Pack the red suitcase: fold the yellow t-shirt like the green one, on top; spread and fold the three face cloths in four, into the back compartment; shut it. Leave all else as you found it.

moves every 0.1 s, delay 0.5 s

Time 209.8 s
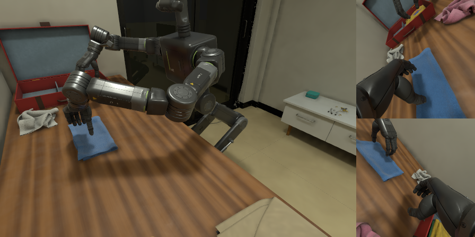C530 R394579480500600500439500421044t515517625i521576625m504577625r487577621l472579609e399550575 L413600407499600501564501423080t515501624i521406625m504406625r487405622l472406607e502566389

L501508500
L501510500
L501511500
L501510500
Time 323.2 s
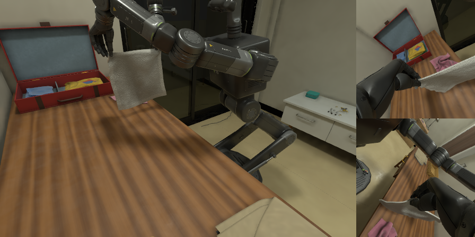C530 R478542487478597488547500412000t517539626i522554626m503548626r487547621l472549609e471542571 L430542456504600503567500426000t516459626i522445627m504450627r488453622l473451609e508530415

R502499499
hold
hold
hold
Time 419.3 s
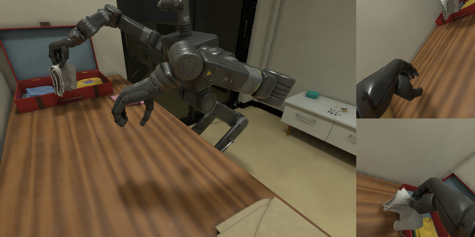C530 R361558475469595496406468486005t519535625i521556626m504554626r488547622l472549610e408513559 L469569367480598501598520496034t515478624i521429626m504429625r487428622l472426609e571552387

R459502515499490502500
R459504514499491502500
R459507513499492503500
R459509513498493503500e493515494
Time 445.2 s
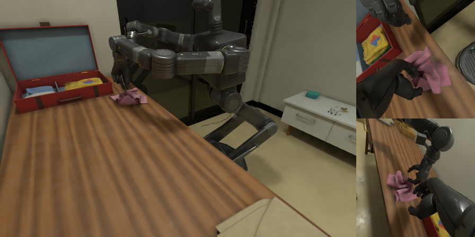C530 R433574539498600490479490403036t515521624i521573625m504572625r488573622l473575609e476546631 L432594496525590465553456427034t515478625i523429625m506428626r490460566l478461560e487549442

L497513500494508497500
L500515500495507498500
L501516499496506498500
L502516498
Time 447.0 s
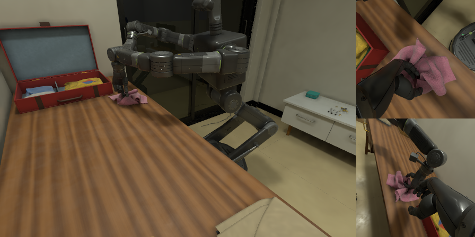C530 R433574539498600490479490403036t515521624i521573625m504572625r488573622l473575609e476546631 L430607496524583449536444425033t515477625i524429625m506430625r490460566l478461560e485552453

L503499497t500494500i500506500m500506500
L503498497t500495500i500506500m500505500
L503499497t500494500i500506500m500506500
L503499497t500494500i500506500m500506500
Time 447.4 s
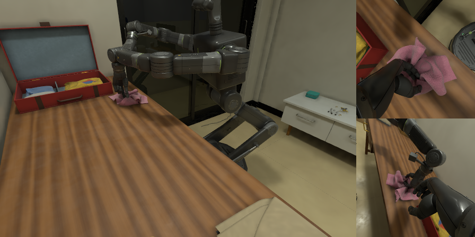C530 R433574539498600490479490403036t515521624i521573625m504572625r488573622l473575609e476546631 L430607495524583449536444425020t515470625i524436626m506435626r490460566l478461560e485553451

L503499497t500494500i500506500m500506500
Lt500492499i500507499m500507499
Lt500494499i499508498m500508499
Lt500493498i499505499m500504498
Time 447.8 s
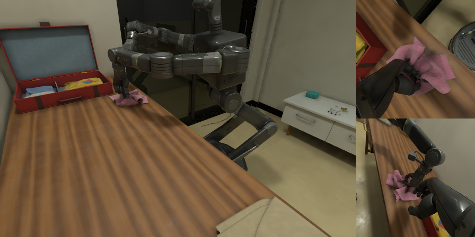C530 R433574539498600490479490403036t515521624i521573625m504572625r488573622l473575609e476546631 L431608494524583449536444425007t515464625i524443626m506442626r490460566l478461560e485553450

Lt501488496i498506498m499506497r500500499l501500499
Lt501482494i497508497m499508495r500500497l501500497
Lt502481494
Lr500500497
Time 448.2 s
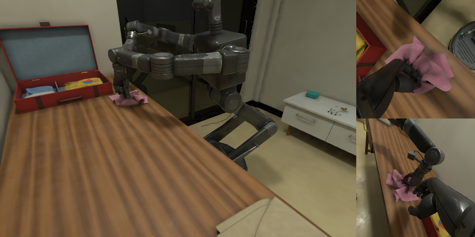C530 R433574539498600490479490403036t515521624i521573625m504572625r488573622l473575609e476546631 L432608493524583449536444426002t515463626i525447626m507446627r490460566l478461560e485553448

Lr500500497l501500497
hold
Lr500500497
Lr500500497l500500498
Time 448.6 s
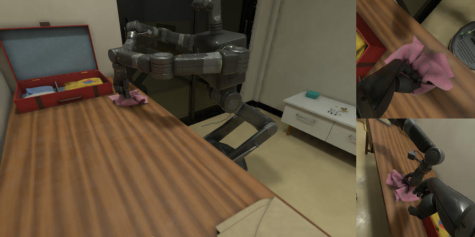C530 R433574539498600490479490403036t515521624i521573625m504572625r488573622l473575609e476546631 L432608493524583449536444426000t514464626i524450625m507447627r490460564l479461558e485553449

Ll500500498
Lr500499498
L501494499502499501500l500499498
L501488498505498503500r499499499
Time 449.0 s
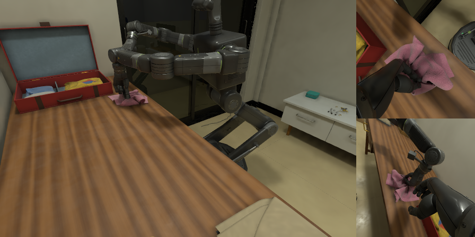C530 R433574539498600490479490403036t515521624i521573625m504572625r488573622l473575609e476546631 L432608493524583449536444426000t514463626i523450625m507447627r490460561l480461555e485553449

L501481496508497505500r499499499
L502477494510497505500l500499499e506492476
L501474493511496506500r500499499e508491474
L501472492511496506500r500499499
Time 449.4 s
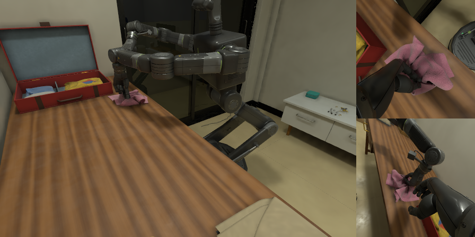C530 R433574539498600490479490403036t515521624i521573625m504572625r488573622l473575609e476546631 L432608493524583449536444425000t514463626i523450625m507447627r491460558l479461553e485553449

L500472490511497506500l500499500
L500473488510497505500r500498499
L499473485509497505500
L499473484509497505500
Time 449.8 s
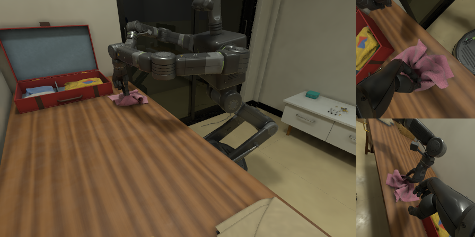C530 R433574539498600490479490403036t515521624i521573625m504572625r488573622l473575609e476546631 L432601492521589459542454421000t514463626i523450625m507447627r490459557l479459551e487551442

L500474483509497505500
L500475484508497505500
L500475484507497504500
L500474484506498504500e508492487
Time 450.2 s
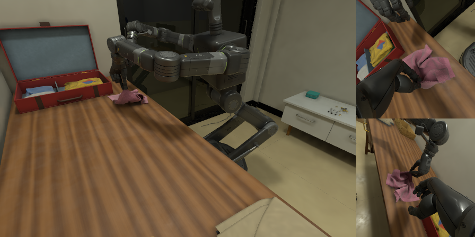C530 R433574539498600490479490403036t515521624i521573625m504572625r488573622l473575609e476546631 L431590489515595473549469418000t514463626i523451625m507447627r490457556l478458551e491549431

L501474484505498503500e509491488
L501475484504498503500e508491490
L502475484504498503500
L502476485504498503500
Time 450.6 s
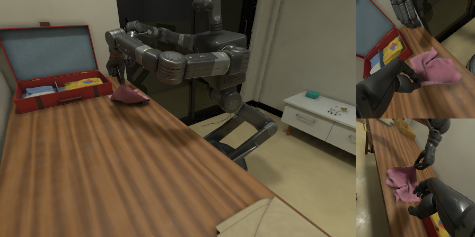C530 R433574539498600490479490403036t515521624i521573625m504572625r488573622l473575609e476546631 L430581483509598485554483417000t514463626i523451625m507447627r490457556l478458551e495548423

L502480487503498502500
L501485491
L501491495501499500500
hold
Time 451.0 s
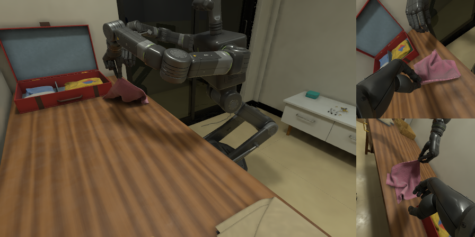C530 R433574539498599490479490403036t515521624i521573625m504572625r488573622l473575609e476546631 L430571477505600492556490418000t514463626i523451625m507447627r490457556l478458551e499545418

hold
hold
hold
hold
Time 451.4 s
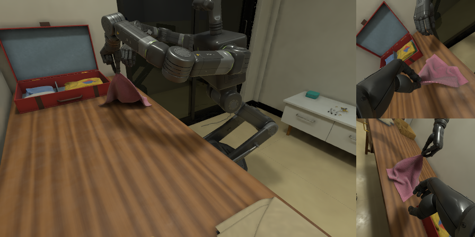C530 R433574539498600490479490403036t515521624i521573625m504572625r488573622l473575609e476546631 L430564473503600496558495419000t514463626i523451625m507447627r490457556l478458551e501543415

hold
hold
L501499499500500501500
hold
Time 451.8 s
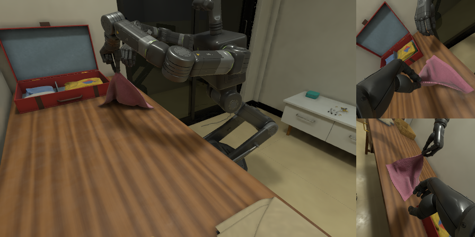C530 R433574539498600490479490403036t515521624i521573625m504572625r488573622l473575609e476546631 L430564473503600496559495419000t514463626i523451625m507447627r490457556l478458551e501542415

hold
hold
L502499500
hold
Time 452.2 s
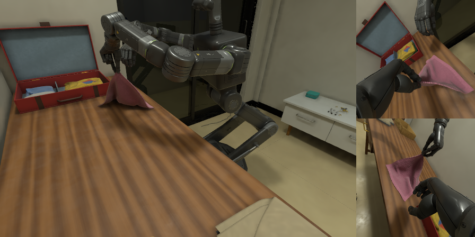C530 R433574539498600490479490403036t515521624i521573625m504572625r488573622l473575609e476546631 L430564473503600496559495419000t514463626i523451625m507447627r490457556l478458551e501542415

hold
R507499496501498502500 L501497499
R513499492503496504500 L502496499
R521500488505494506500 L502494500
R525501485506493507500 L503493500
R527502483506492508500 L502492500
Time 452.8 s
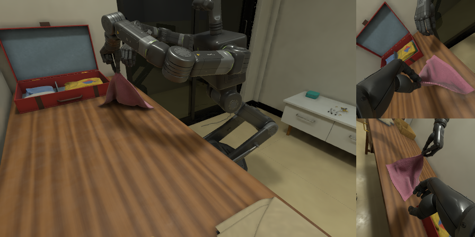C530 R433574539498600490479490403036t515521624i521573625m504572625r488573622l473575609e476546631 L430564473503600496559495419000t514463626i523451625m507447627r490457556l478458551e501543415

R527502482506492509500 L502492500
R526503482506492509500 L502493500
R525505482506492508500 L503493500
R523506481506491508500 L503493500
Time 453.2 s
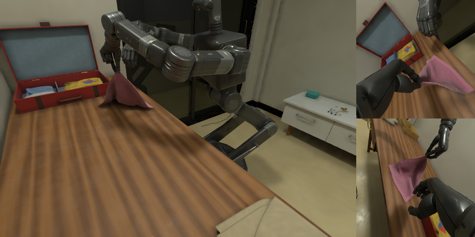C530 R437574536494600493484493402036t515521624i521573625m504572625r488573622l473575609e476546630 L430563473503600496559495419000t514463626i523451625m507447627r490457556l478458551e501542415

R522506481506491508500 L502492501
R521506480506492508500e485490480 L502492501
R519506480505492508500 L503492500
R519508479505491508500 L503492500
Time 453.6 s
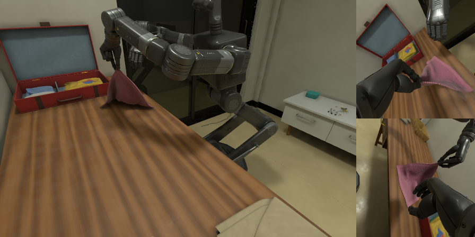C530 R446576530483599501495500400036t515521624i521573625m504572625r488573622l473575609e473544627 L430560473503600496559495419000t514463626i523451625m507447627r490457556l478458551e501541415

R518509479504491508500 L503493500
R518511479504491509500 L502493501
R517513479504491509500 L502493501
R517514479504491509500 L502492501
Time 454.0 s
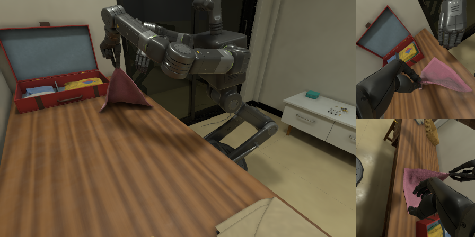C530 R453578524473596506505507400036t515521624i521573625m504572625r488573622l473575609e467541620 L430558473503600496559495419000t514463626i523451625m507447627r490457556l478458551e501539416

R516515480504491508500 L502492500
R517516480504491508500 L503492500
R516517480504491508500e489498464 L503493500
R513514483503493507500 L502494500
